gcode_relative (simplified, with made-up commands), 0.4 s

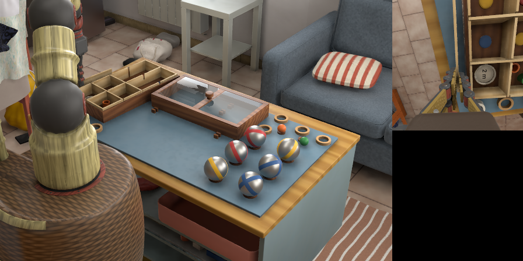R 558 511 70, 1 0 -100, -18 -98 0, 3. Base. Camera -704 -912 1045, 68 49 -54, 58 -82 0

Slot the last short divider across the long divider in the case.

G91 G1 X15.6 Y-18.4 Z49.7 A0.2 B-0.2 C10.0 S0.0
